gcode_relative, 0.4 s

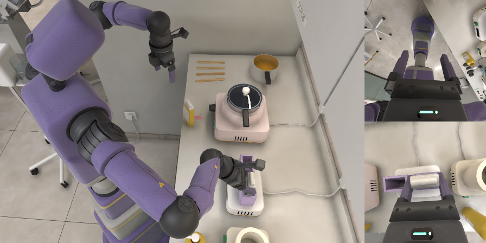R 332 -404 173, 50 -50 -71, -70 -71 0, 50. L 327 -7 355, 0 0 -100, 0 -100 0, 68. Camera -29 -554 946, 37 48 -80, 76 -64 -4

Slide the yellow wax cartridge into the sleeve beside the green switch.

T1 G91 G1 X0.4 Y-0.2 Z-0.2 A0.0 B0.0 C0.0 S61.7
T2 G91 G1 X0.4 Y-0.2 Z-0.1
